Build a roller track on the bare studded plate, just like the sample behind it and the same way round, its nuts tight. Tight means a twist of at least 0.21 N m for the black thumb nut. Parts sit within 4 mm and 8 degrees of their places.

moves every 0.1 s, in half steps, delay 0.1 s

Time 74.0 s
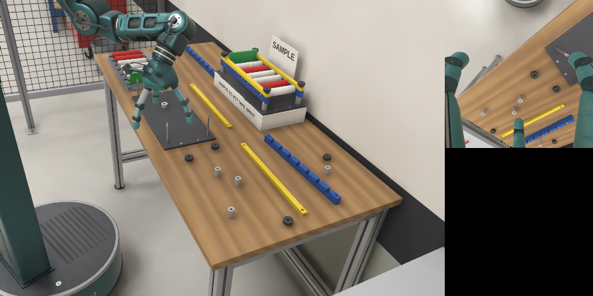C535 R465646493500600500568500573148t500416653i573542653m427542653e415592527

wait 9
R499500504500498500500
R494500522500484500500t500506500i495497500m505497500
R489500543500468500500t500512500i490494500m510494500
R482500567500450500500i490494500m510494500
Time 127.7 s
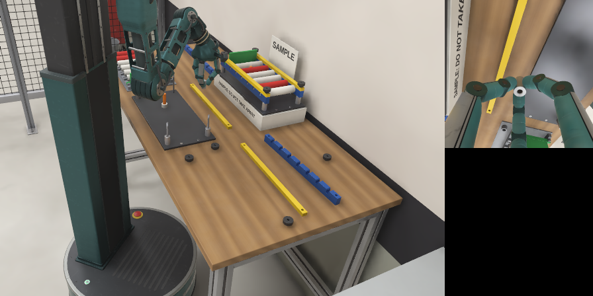C535 R491663586501600499404501471012t500488652i513507652m487508652e452641530

R411488583500476502500
R413490580502476502500
R421498572502478502500
R438508556500484502500
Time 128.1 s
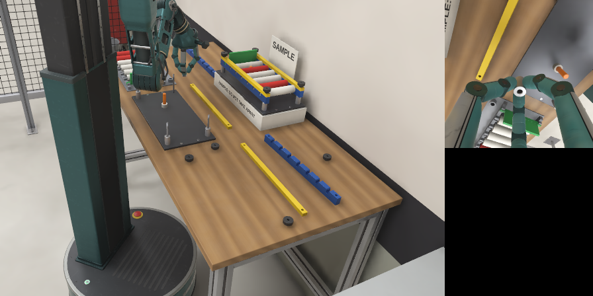C535 R472660603501600500411501454012t500488652i513507652m487508652e450640541

R461510535500490502500
R483506516
hold
hold
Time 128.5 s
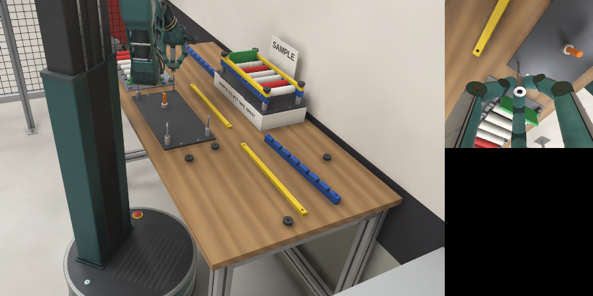C535 R462662611500600500415500447012t500488652i513507652m487508652e447638546

hold
R502504502
R505508503
R504512501
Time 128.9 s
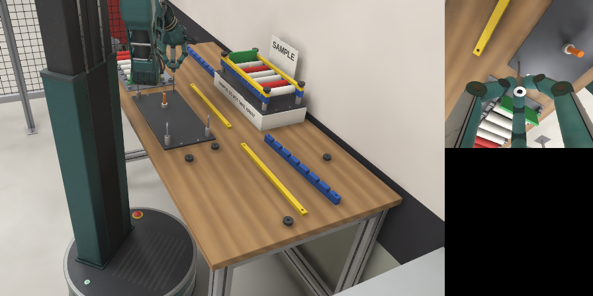C535 R463662611500600500415500447012t500488652i513507652m487508652e447638545

R502512500
R500512500
R500510500
R500510500
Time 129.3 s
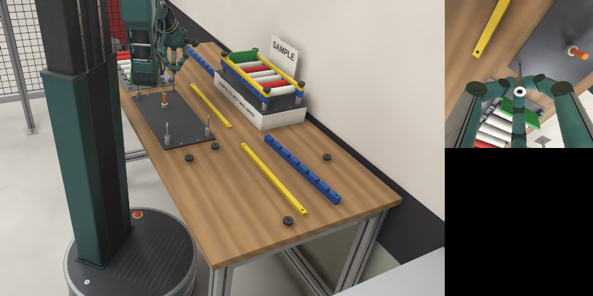C535 R463664612500600500415500447012t500488652i513507652m487508652e448639544

R500512500
R500512500
R500510500
R500508500
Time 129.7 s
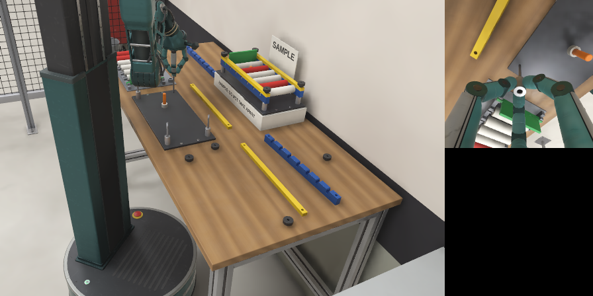C535 R463667612500600500415500447012t500488652i513507652m487508652e448639543

hold
hold
hold
R502518500
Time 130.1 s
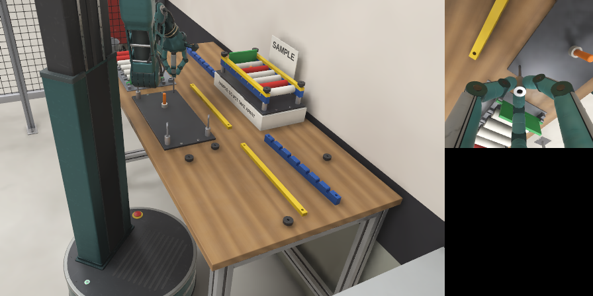C535 R463668612500600500415500447012t500488652i513507652m487508652e448639543

R502540498
R500548498
R500544500
R502540500
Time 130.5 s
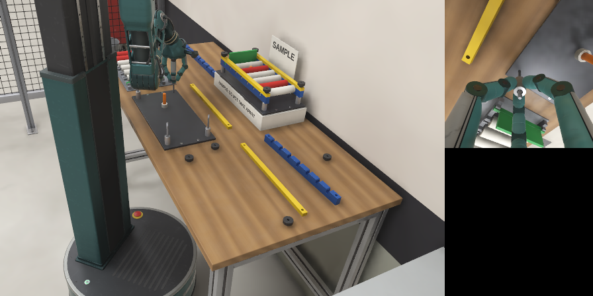C535 R463676612500600500415500447012t500488652i513507652m487508652e448640540

R502536500t500508496i490493494m510494494
R500530500i489493494m511493494
R500524500t500510495i487492492m513492492
R500514500t500508496i490493494m511494494
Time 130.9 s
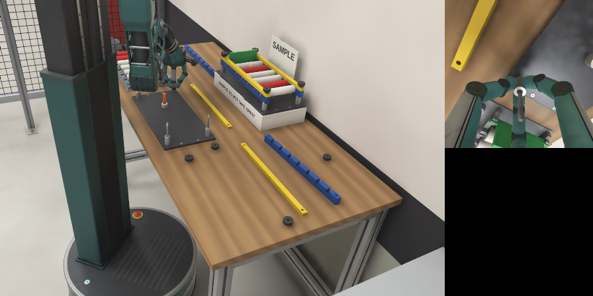C535 R463683612500600500415500447013t500487652i513508652m486508652e448640538

Ri490493494
Ri490493494
Ri489493494
Rt500506498i492495496m508495496
R502498500t500502499i497498499m503498499
Rt500499500i501500500m499500500
R500498500i501501500
R500496500t500498499i502501499m499501499
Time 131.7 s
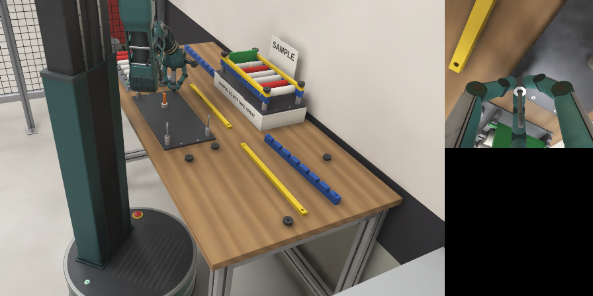C535 R463684612500600500415500447015t500487652i514508652m485508652e448640538

Rt500498500m498501500
R500494500t500493500i505503500m495503500
R500476500t500487500i510506500m490506500
R500450500t500483500i514508501m486508500
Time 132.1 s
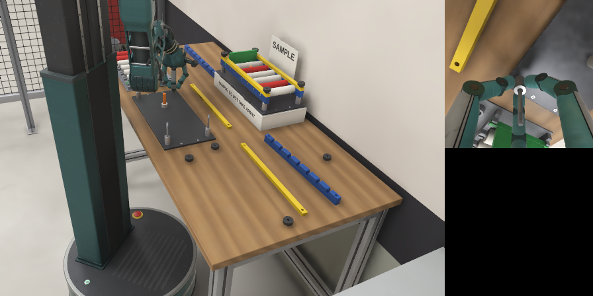C535 R463683612500600500415500447020t500483652i516509652m483510652e448640538

R502422500t500484500i514508500m486508500
R509406492498504500500i509505500m491505500
R534422466498520500500
R558450438498534500500t500498500
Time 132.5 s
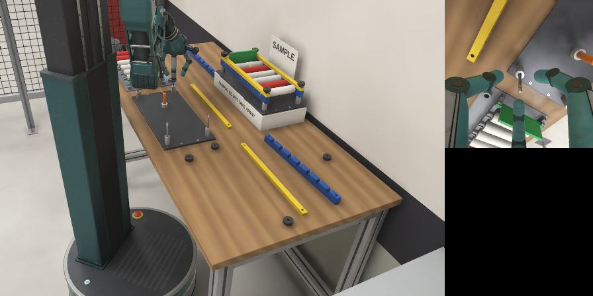C535 R464668611500600500415500448055t500465652i531518652m469518652e448639542

R575480420500542500500
R581502413500546500500
R581514413498546500500
R582518415498546498500
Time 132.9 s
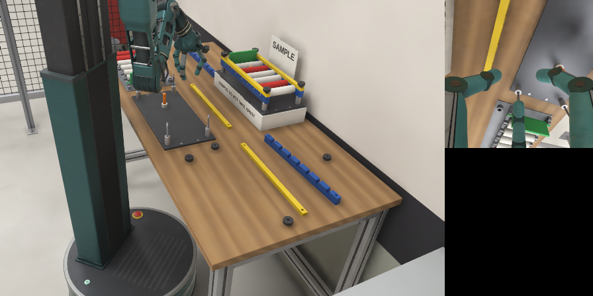C535 R478662596500600501403500474058t500463652i532518652m467519652e451640537

R582518415498548498500
R582518415498546498500
R582518415498546498500
R582518415500546498500
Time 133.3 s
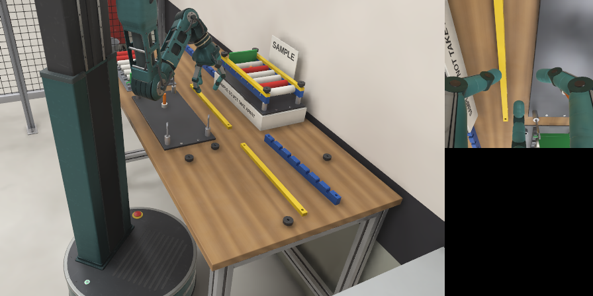C535 R496665578499600500400499508058t500463652i532518652m467519652e452642529

R582518415500546498500
R582518415498548498500
R584518414498548498500
R584518414498546498500
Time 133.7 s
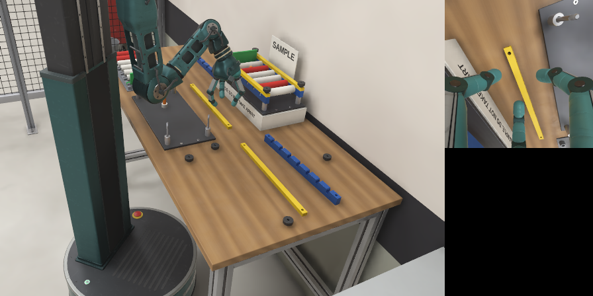C535 R513669559499600501409499542058t500463652i532518652m467519652e455642527

R584518414498546498500
R584518414498546498500
R582518415498546498500
R582518415500548498500
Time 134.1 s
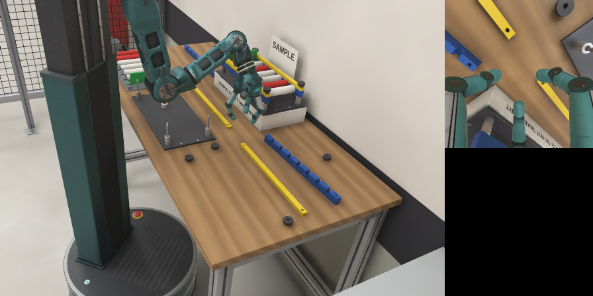C535 R531673541499600500428499570058t500463652i532518652m467519652e464640527

R584516414500548498500
R584516414498546498500
R582518415498546498500
R582518415498546498500
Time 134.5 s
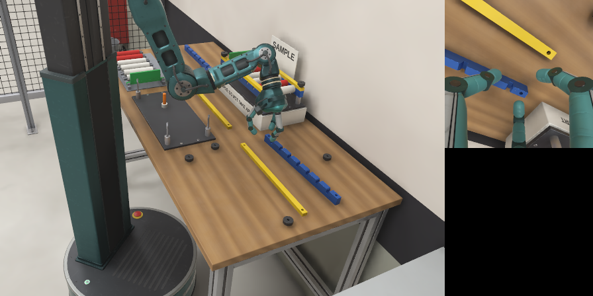C535 R548676523499600501456499590058t500463652i532518652m467519652e479636526

R580516417498544498500
R575514422498542498500
R562512436500536498500
R545508451500526498500
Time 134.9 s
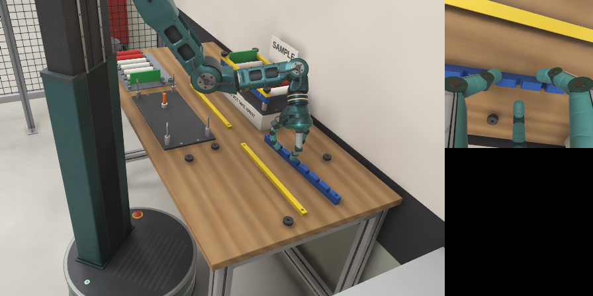C535 R565680506499600500488500599058t500463652i532518652m467519652e498626521

R523504475500514498500
R509500492
hold
hold
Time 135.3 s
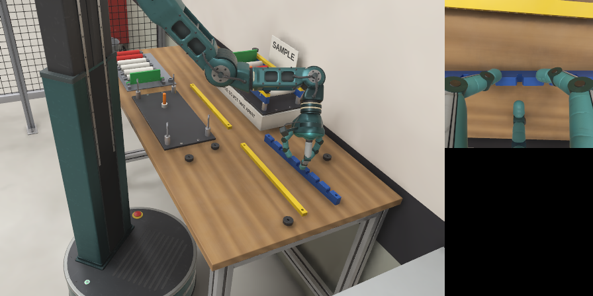C535 R571681499500600501500499600058t500463652i532518652m467519652e506619518

Rt500498500i502501500m508495500
Rm507496501
hold
Rm508496500
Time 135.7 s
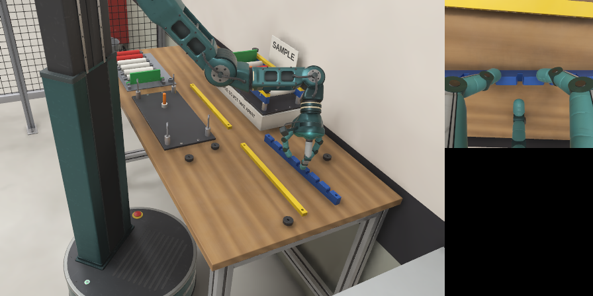C535 R571681499500600500500500600056t500462652i533519652m472516652e506619518

Rm508496500
hold
hold
hold
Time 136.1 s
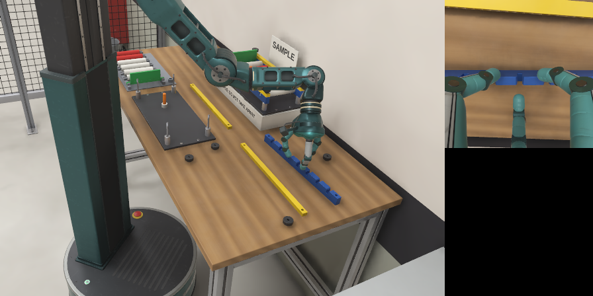C535 R571681499500600500500500600051t500461652i534519652m480512653e506620518

hold
R500510502
R498520502
R498528502
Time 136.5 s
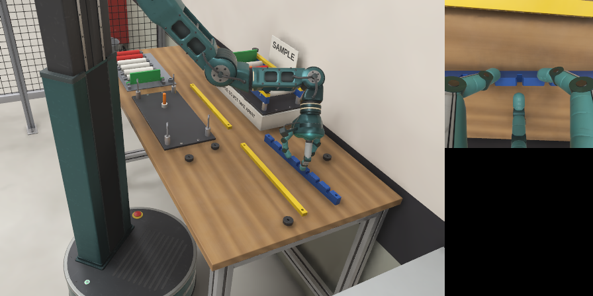C535 R571682499500600500500500600050t500461652i534519652m481511653e506619518

R500532500
R502526500
R500514500
R500506500
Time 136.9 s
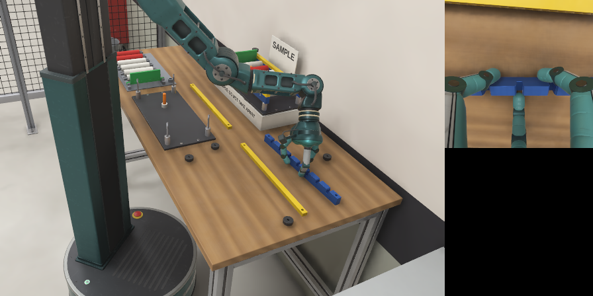C535 R572688499500600500500500600050t500461652i534519652m481511653e507619518

hold
hold
Rt500510500i492495500m507496500
hold
Rm506496500
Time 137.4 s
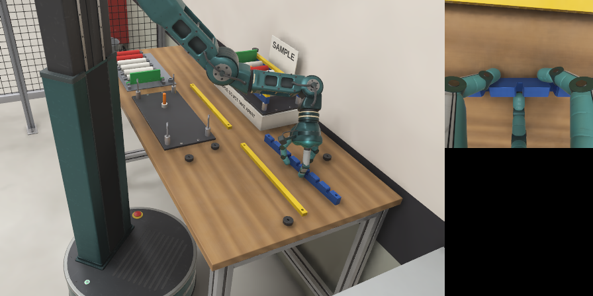C535 R572688499500600500500500600048t500463652i533519652m482510653e507618518

Rt500504500m506497499
Rt500505500i497499500m506496499
Ri496498500m507496499
Rt500506499i495497500m507496499
Rt500506498i494497500m509495498
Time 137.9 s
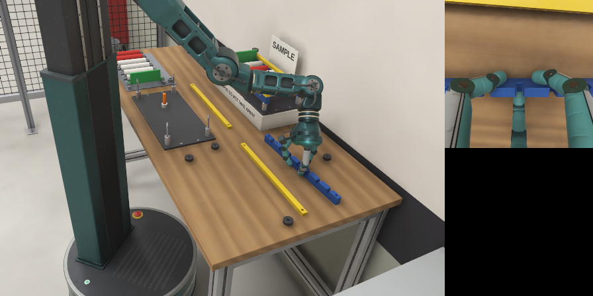C535 R572688499500600500500500600033t500471653i526515653m488507654e507618518

Rt500506497i494496499m511494495
Rt500505496m513492492
hold
hold
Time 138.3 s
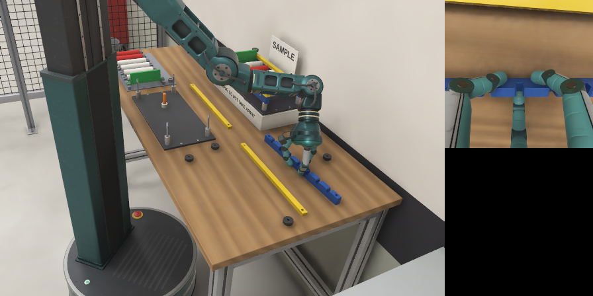C535 R572688499500600501500499600031t500471652i525514653m488507655e507619518

R500474500
R498444498
R478422484500504500500
R451416470500508500500
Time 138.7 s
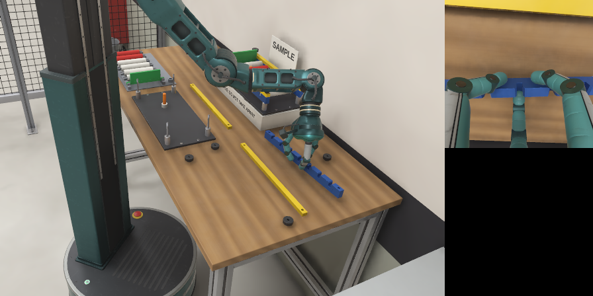C535 R571681499500600501500499600031t500472651i525514654m488507654e505620518

R422434453500512500500
R406458443500516500500
R394476437500518502500
R395482439500516502500
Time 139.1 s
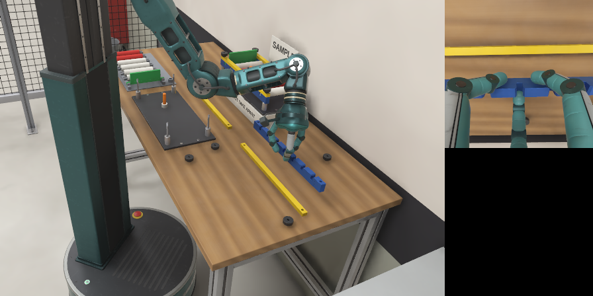C535 R554669489501600501510499599031t500472651i525514654m488507654e494628515

R393486441498516502500
R390486444498518502500
R388486446500518502500
R389484448500516500500
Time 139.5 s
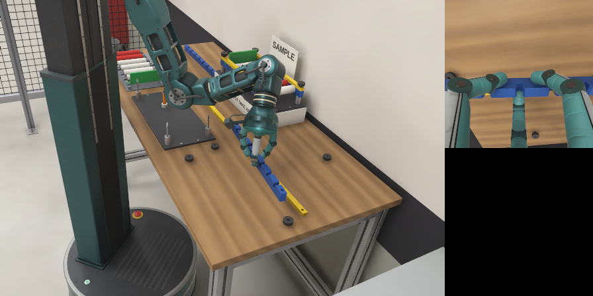C535 R531666476501600501523499597031t500472651i525514654m488507654e479636511

R387484453498516500500
R385484459498518502500
R384486464498518502500
R382486466498518502500
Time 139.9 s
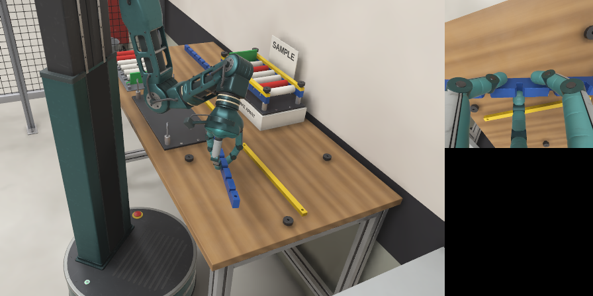C535 R506663467501600500535499594031t500472651i525514654m488507654e465640510

R381484468500518502500
R382484472500516502500
R380484477498516502500
R379486481498516502500
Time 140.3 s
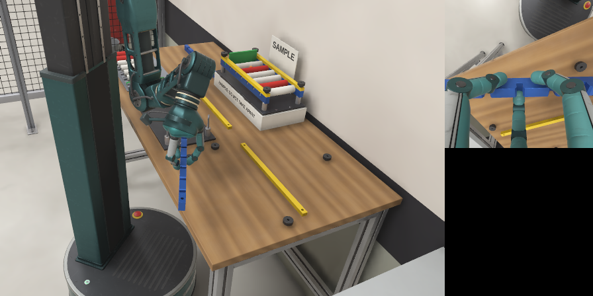C535 R481660461501600501546499589031t500472651i525514654m488507654e454642514

R378486483498518502500
R378484485498518502500
R381484487498516502500
R387486490498516502500
